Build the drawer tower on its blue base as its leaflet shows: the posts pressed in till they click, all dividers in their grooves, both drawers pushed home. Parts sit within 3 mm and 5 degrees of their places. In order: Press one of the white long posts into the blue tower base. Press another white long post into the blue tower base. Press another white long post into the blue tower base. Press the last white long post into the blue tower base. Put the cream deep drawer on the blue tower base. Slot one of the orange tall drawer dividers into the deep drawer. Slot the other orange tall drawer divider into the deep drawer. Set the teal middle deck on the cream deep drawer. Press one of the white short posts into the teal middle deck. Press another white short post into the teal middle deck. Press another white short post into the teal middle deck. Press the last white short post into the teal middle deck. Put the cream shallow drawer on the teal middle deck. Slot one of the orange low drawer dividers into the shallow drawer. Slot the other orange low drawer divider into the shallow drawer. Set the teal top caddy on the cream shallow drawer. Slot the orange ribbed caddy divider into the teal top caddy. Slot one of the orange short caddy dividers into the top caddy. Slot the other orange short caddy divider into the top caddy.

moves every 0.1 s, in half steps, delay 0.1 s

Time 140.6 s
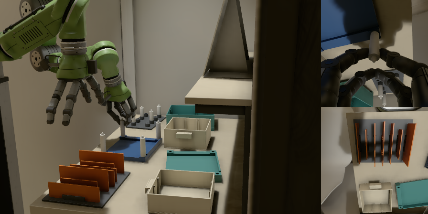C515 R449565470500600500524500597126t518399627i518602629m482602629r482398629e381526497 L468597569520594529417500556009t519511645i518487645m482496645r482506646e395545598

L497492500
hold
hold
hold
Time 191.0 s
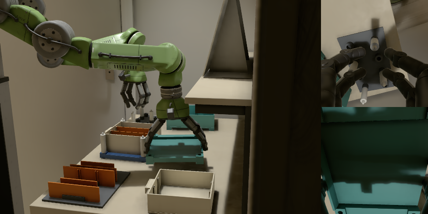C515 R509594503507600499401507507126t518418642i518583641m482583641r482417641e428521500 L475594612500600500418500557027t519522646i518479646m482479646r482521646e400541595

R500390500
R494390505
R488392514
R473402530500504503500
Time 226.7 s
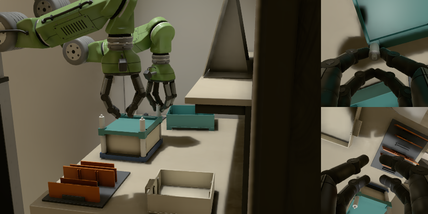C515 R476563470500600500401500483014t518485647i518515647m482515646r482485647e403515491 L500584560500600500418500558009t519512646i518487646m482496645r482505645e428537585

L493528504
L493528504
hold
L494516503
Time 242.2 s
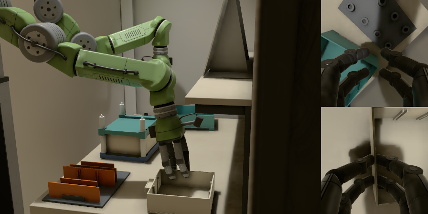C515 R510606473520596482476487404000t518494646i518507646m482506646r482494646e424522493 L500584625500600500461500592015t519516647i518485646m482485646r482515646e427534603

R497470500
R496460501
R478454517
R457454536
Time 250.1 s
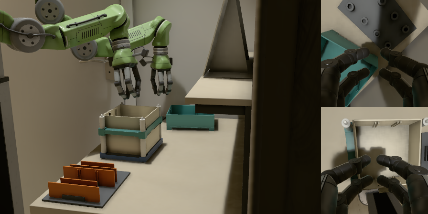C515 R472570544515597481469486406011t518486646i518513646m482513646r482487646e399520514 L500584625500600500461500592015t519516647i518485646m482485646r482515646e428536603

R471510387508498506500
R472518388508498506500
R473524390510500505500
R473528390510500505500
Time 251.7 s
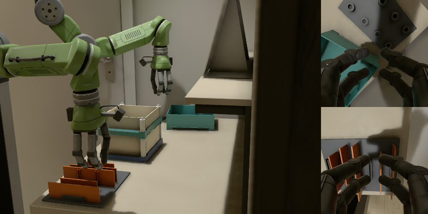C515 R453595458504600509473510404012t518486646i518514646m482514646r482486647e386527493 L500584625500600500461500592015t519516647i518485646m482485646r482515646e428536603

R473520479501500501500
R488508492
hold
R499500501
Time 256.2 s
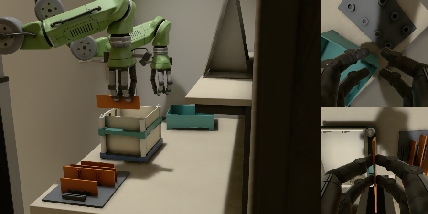C515 R474565524501600503473503404000t518494645i518507646m482507646r482494646e401517505 L500584625500600500461500592015t519516647i518485646m482485646r482515646e428536603

R533508597499500499500
R529522587500500500500
R520530558
R510532529501500499500
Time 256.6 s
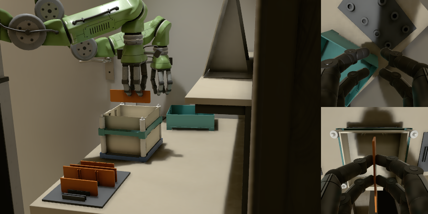C515 R481569544500600501472501404000t518494645i518507646m482507646r482494646e411517514 L500584625500600500461500592015t519516647i518485646m482485646r482515646e428536603

R502522509
hold
hold
hold
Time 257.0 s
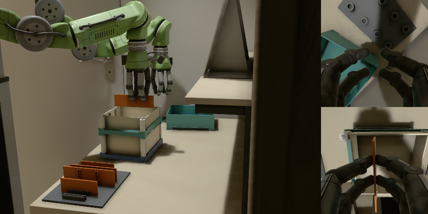C515 R482571546501600501472501404000t518494645i518507646m482507646r482494646e411518514 L500584625500600500461500592015t519516647i518485646m482485646r482515646e427536603

hold
hold
hold
R499498496
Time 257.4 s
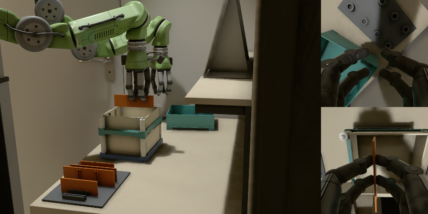C515 R482572546501600501472501404000t518494645i518507646m482507646r482494646e411518514 L500584625500600500461500592015t519516647i518485646m482485646r482515646e428536603

hold
hold
hold
R497502497504504499500i500464476m500465475
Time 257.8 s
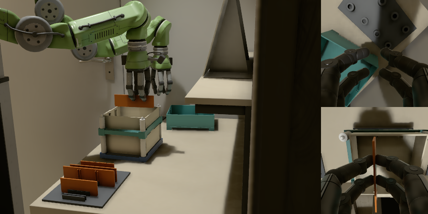C515 R482571545501600501472501404000t518494645i518507646m482507646r482494646e411518514 L500584625500600500461500592015t519516647i518485646m482485646r482515646e428536603

R496506496506506497500
R496508496
R497510497
R499510499
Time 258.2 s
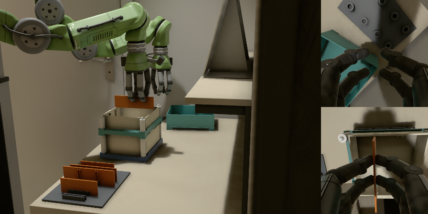C515 R482573545502600504470504405000t518494645i518507646m482507645r482494646e410520513 L500584625500600500461500592015t519516647i518485646m482485646r482515646e428536603

R497508500
R499504501
R499502501
R500500503
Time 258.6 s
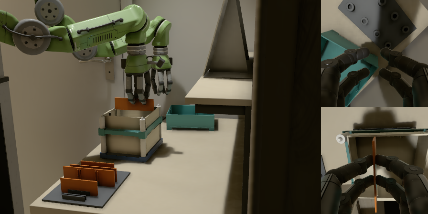C515 R482575545502600504470504405000t518494645i518507646m482507645r482494646e410520513 L500584625500600500461500592015t519516647i518485646m482485646r482515646e428536603

R498498504
hold
hold
R497500497
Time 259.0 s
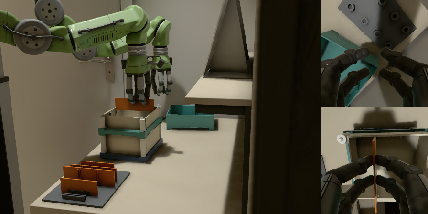C515 R482575546502600503470504405000t518494645i518507646m482507645r482494646e410520513 L500584625500600500461500592015t519516647i518485646m482485646r482515646e428536603

R496500493
R495500491
R495500491
R497504494
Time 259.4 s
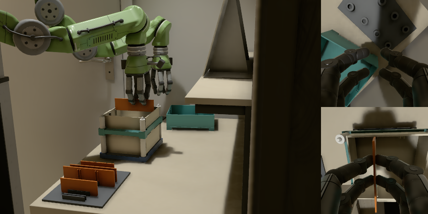C515 R482575545502600504470504405000t518494645i518507646m482507645r482494646e410520513 L500584625500600500461500592015t519516647i518485646m482485646r482515646e428536603

R499506499
hold
hold
hold
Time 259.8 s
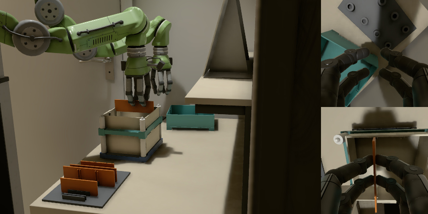C515 R482576545502600504470504405000t518494645i518507646m482507645r482494646e410521513 L500584625500600500461500592015t519516647i518485646m482485646r482515646e428536603

R497506500
R499514501
R497520500
R499522499
R499524499
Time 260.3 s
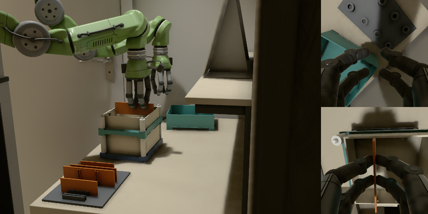C515 R482580545502600504470504405000t518494645i518507646m482507645r482494646e410522513 L500584625500600500461500592015t519516647i518485646m482485646r482515646e428536603

R501522499501500499500
R500518497
R500512497t500518489i500472483m500472482r500528482
Rt500506497i500490495m500490495r500511495
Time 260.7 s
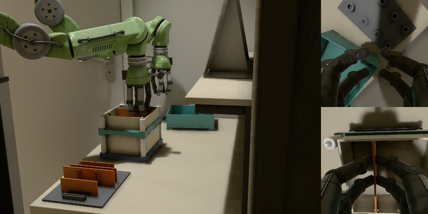C515 R482584545502600504470505405000t518494645i518507646m482507645r482494646e410523513 L500584625500600500461500592015t519516647i518485646m482485646r482515646e428536603

Rt500499500i500501500m500501500r500499500
Rt500499500i500501500
Rt500499500i500501500m500501500r500499500
Rt500498500i500501500m500501500r500498500
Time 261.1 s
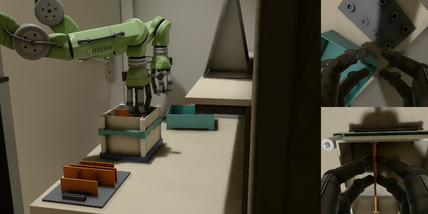C515 R482584545502600504470505405001t518492646i518509646m482509646r482492647e410523513 L500584625500600500461500592015t519516647i518485646m482485646r482515646e428536603

Rt500495500i500505500m500504500r500494500
Rt500494500i500505500m500505500r500493500
Rt500496500r500495500
Rt500498501r500498500
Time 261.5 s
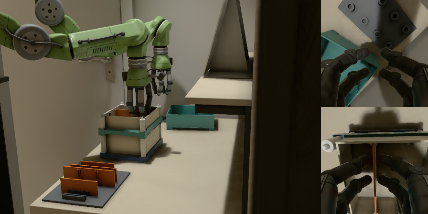C515 R483584545502600504470505405012t518486646i518514646m482514646r482486647e410523513 L500584625500600500461500592015t519516647i518485646m482485646r482515646e428536603

R497494500 L503500492501504499500
R497486500 L511502482501508499500
R496480498 L526504466503514500500
R497476497 L541506450506522500500
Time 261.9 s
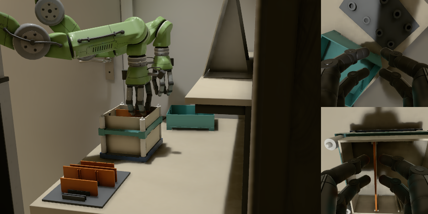C515 R482582545502600504470505405013t518485647i518514646m482514646r482486647e409523513 L503585621500600501466499594015t519516647i518485646m482485646r482515646e429536602

R497464494 L550508436507530499500
R494452487 L556512428507534499500
R484452461499500501500 L561512424507534499500
R470462430 L561514424507534499500
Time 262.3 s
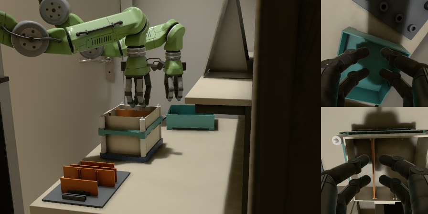C515 R481573542503600504470505405013t518485647i518514646m482515646r482486647e408521511 L516588607500600506488494599015t519516647i518485646m482485646r482515646e439533597

R461484409499498501500 L559516425507534499500
R456510400 L555516429508532500500
R457528399497498503500 L544516444507526499500
R460538402496498504500 L529516463504518499500
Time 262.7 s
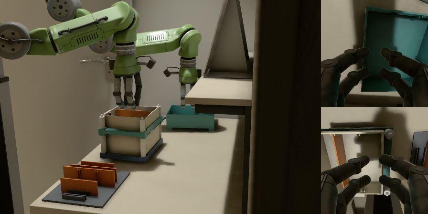C515 R472575519502600503471504404013t518485647i518514646m482515646r482486647e397522503 L528592592501599513513487598015t519516647i518485646m482485646r482515646e450527591

R460544404 L514512482
R460548407496498501500 L503504494
R459552410
R461554412
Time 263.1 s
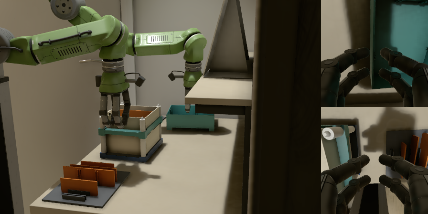C515 R465584502501600502472502404013t518485647i518514646m482515646r482486647e387526499 L530594591501599513515487598015t519516647i518485646m482485646r482515646e452526590

R462556413497498503500
R465558419
R472550436497498500500
R482538457
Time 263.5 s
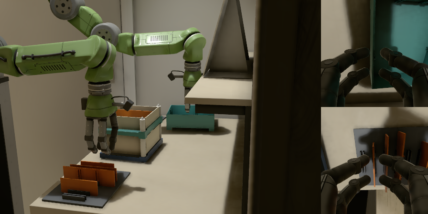C515 R458596484500600501474501404013t518485647i518514646m482515646r482486647e382529498 L530594591502599513514487598015t519516647i518485646m482485646r482515646e452526590

R491522478
R493508493
hold
hold
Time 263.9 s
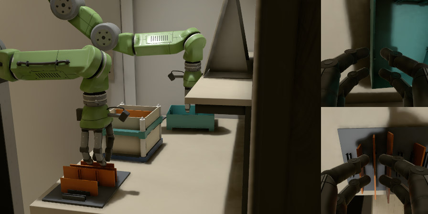C515 R457599482500600501474501404013t518485647i518514646m482515646r482486647e382530497 L530594591502599513514487598015t519516647i518485646m482485646r482515646e452526590

R500498500
hold
R500504500
R499518501
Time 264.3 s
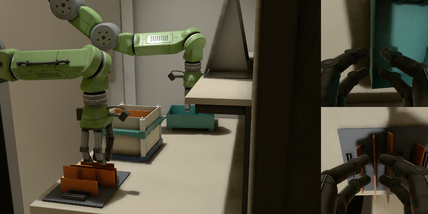C515 R458599482500600500474500404013t518485647i518514646m482515646r482486647e382530497 L530594591502599513514487598015t519516647i518485646m482485646r482515646e452526590

R497528500
R496526501
R497520500t500504500i500496500m500497500r500504500
R497518500t500505500i500496500m500497501r500505500
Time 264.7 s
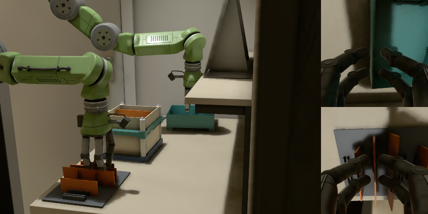C515 R458603482501600500473500404008t518488647i518512646m482512646r482487647e382531497 L529594591502599513514487598015t519516647i518485646m482485646r482515646e452526590

R496518498t500505500i500496501m500497501r500505500
Rt500505500i500496501m500497501r500505500
R496510498t500505500i500497501m500498501r500505500
Rt500502499i500497499m500498500r500503499
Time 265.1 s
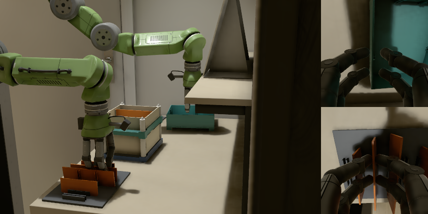C515 R458605483500600500474500404000t518492647i518508647m482508647r482492647e383531497 L529594591502599513514487598015t519516647i518485646m482485646r482515646e452526590

Rt500512493i500481490m500483491r500517491
Rt500521486i500469479m500470480r500530480
R496500498t500526484i500464474m500465475r500535475
R496492498i500465475m500466476
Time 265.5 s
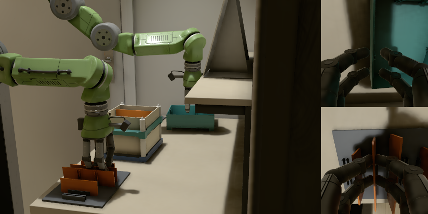C515 R458605482500600500474500404000t518494646i518506646m482506645r482493645e383531497 L530594591502599513514487598015t519516647i518485646m482485646r482515646e452526590

R496482498t500524485
R497470500
R500456503
R501440510
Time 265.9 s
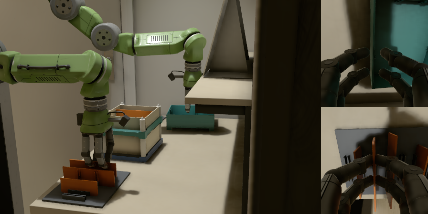C515 R458599482501600500474500404000t518494645i518506645m482506645r482494645e382530497 L530594591502599513514487598015t519516647i518485646m482485646r482515646e452526590

R505422520
R512410532
R520412549499500501500
R526420562
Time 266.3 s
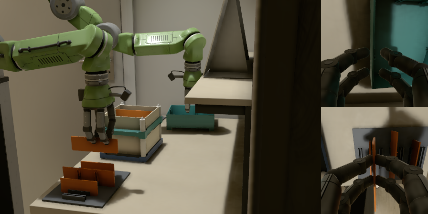C515 R461580491501600499474499404000t518494645i518506645m482506645r482494645e383525498 L529594591502599513514487598015t519516647i518485646m482485646r482515646e452526590

R532430574
R534442582
R535454590500502500500
R536464594
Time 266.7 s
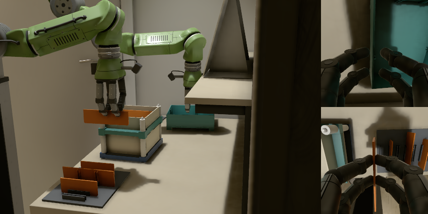C515 R468569506501600498473499404000t518494645i518506645m482506645r482494645e391521500 L530594591502599513514487598015t519516647i518485646m482485646r482515646e452526590

R537474595
R539486594500500500500
R536500591
R533512581
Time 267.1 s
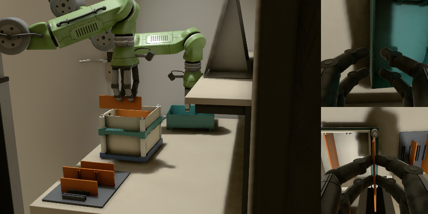C515 R477567528500600497473497404000t518494645i518506645m482506645r482494645e403518506 L530594591502599513514487598015t519516647i518485646m482485646r482515646e451526590

R521520554
R510522529
R500516508
R497504500
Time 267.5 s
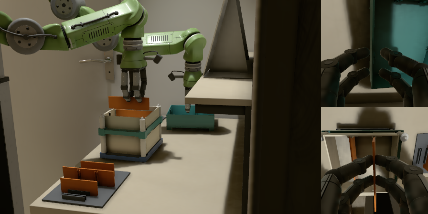C515 R479570534500600498473498404000t518494645i518506645m482506645r482494645e407520510 L530594591502599513514487598015t519516647i518485646m482485646r482515646e451526590

hold
hold
R499506496506502497500
R497510494509504498500
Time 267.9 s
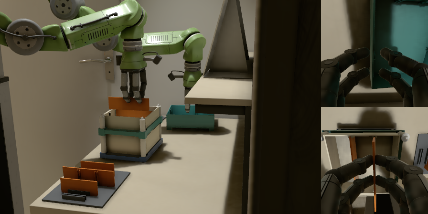C515 R479571534501600500472500404000t518494645i518506645m482506645r482494645e406520509 L530594591502599513514487598015t519516647i518485646m482485646r482515646e451526590

R496510496507504499500
R496508498
R499508499
R499508499
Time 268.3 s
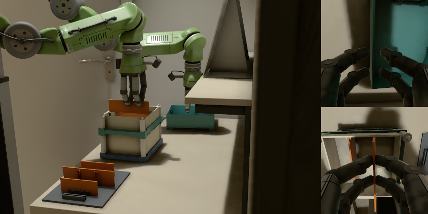C515 R479573534501600503470503405000t518494645i518506645m482506645r482494645e405522508 L530594591502599513514487598015t519516647i518485646m482485646r482515646e451526590

R499504501
R498502504
hold
R500498503
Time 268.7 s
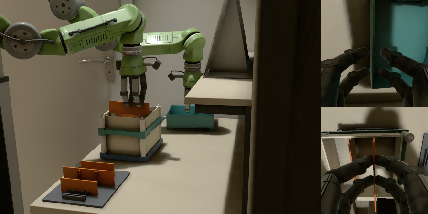C515 R479574534501600503470503405000t518494645i518506645m482506645r482494645e406522509 L530594591502599513514487598015t519516647i518485646m482485646r482515646e451526590

R499498501
hold
R497500497t500523486i500465474r500534477
R497500494
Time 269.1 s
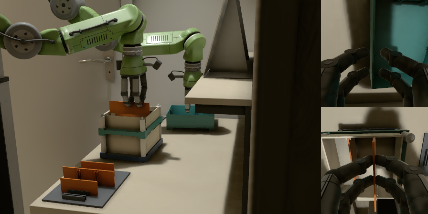C515 R479574534501600503470503405000t518494645i518506645m482506645r482494645e406522509 L529594591502599513514487598015t519516647i518485646m482485646r482515646e451526590

R496500493
R495500491
R496502496
R499506499
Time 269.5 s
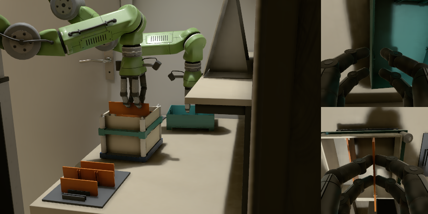C515 R479574534501600503470503405000t518494645i518506645m482506645r482494645e405522508 L530594591502599513514487598015t519516647i518485646m482485646r482515646e451526590

hold
hold
R497500500
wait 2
R497506500
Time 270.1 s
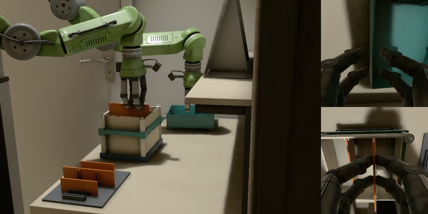C515 R479575534501600503470503405000t518494645i518506645m482506645r482494645e405523508 L530594591502599513514487598015t519516647i518485646m482485646r482515646e451526590

R499512501
R499518501
R499522499
R499524499
